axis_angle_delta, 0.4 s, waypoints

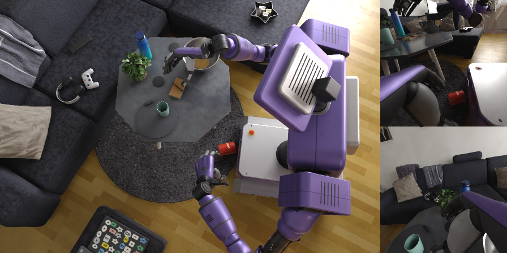R 796 -274 671, 35 60 -72, 86 -50 0, 105, tips 26 16 218, 37 147 219, 7 147 219, -21 148 213, -48 152 191. L 464 147 316, -43 -20 -88, -43 90 1, 123, tips 26 -7 217, 36 -156 220, 7 -156 219, -22 -157 213, -47 -155 191. Camera 496 531 2266, 10 -30 -95, -99 -16 -5

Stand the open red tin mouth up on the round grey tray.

right position: 0.0 0.0 0.0; rotation: 0.75 -0.19 0.64 0.1; gripper: 10.5; thumb: 0.0 0.0 0.0; index: 0.0 0.0 0.0; middle: 0.0 0.0 0.0; ring: 0.0 0.0 0.0; little: 0.0 0.0 0.0
left position: 2.6 -9.7 -11.6; rotation: -0.15 0.30 -0.94 6.7; gripper: 12.2; thumb: 0.0 -0.1 0.1; middle: 0.0 0.0 0.0; little: -0.1 -0.5 -0.2
